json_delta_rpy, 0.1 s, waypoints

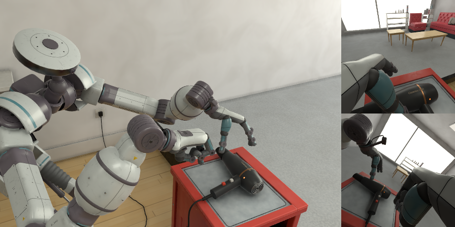R 821 -181 1093, 28 24 -93, 70 61 37, 0, tips 30 55 100, 26 60 154, 8 55 93. L 916 77 1008, 32 -38 -87, -76 -66 0, 119, tips 21 14 152, 30 -130 154, 5 -130 155. Camera 963 -972 1712, -26 83 -49, 95 31 3

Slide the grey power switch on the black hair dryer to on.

{"right": {"position": {"x": 0.2, "y": 0.0, "z": -0.5}, "thumb": {"thumb_x": -0.3, "thumb_y": 0.2, "thumb_z": -0.4}, "index": {"index_x": 0.2, "index_y": -1.1, "index_z": -0.2}, "middle": {"middle_x": -0.1, "middle_y": -0.1, "middle_z": 0.7}}, "left": {"position": {"x": -6.3, "y": 8.1, "z": 17.0}, "rotation": {"roll": -0.2, "pitch": 0.2, "yaw": 0.0}, "thumb": {"thumb_x": 0.1, "thumb_y": -0.2, "thumb_z": 0.3}, "index": {"index_x": -0.1, "index_y": 0.0, "index_z": 0.2}, "middle": {"middle_x": 0.1, "middle_y": -0.3, "middle_z": 0.0}}}
